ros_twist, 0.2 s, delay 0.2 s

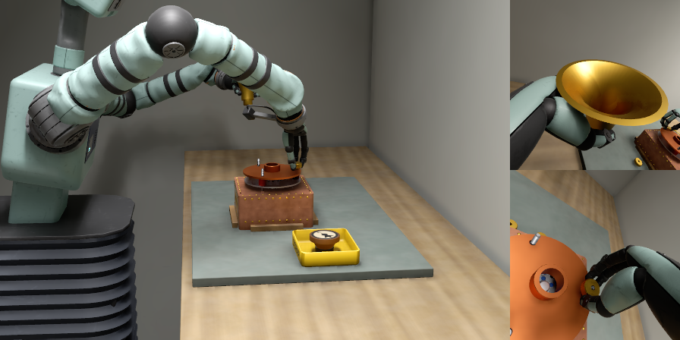R 568 -122 980, 0 0 -100, 51 86 0, 18, tips 11 27 103, 20 57 105, 5 58 105. L 499 304 1078, 0 -95 -31, -100 0 0, 28, tips 13 -19 104, 20 -58 105, 5 -59 105. Base. Camera 350 -1661 1363, 8 97 -25, 100 -9 -1

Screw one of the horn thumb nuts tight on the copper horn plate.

right_twist: {linear: {x: 0.000, y: -0.002, z: -0.002}, angular: {x: -0.02, y: 0.00, z: 1.85}}
right_gripper: {position: 0.022}
right_thumb: {thumb_x: 0.000, thumb_y: -0.011, thumb_z: 0.001}
right_index: {index_x: 0.001, index_y: 0.011, index_z: 0.001}
right_middle: {middle_x: -0.002, middle_y: 0.013, middle_z: 0.001}
left_twist: {linear: {x: 0.000, y: 0.000, z: 0.000}, angular: {x: 0.00, y: 0.00, z: 0.00}}
left_gripper: {position: 0.013}
left_thumb: {thumb_x: 0.000, thumb_y: 0.000, thumb_z: 0.000}
left_index: {index_x: 0.000, index_y: 0.000, index_z: 0.000}
left_middle: {middle_x: 0.000, middle_y: 0.000, middle_z: 0.000}
cmd_vel: {linear: {x: 0.000, y: 0.000}, angular: {z: 0.00}}
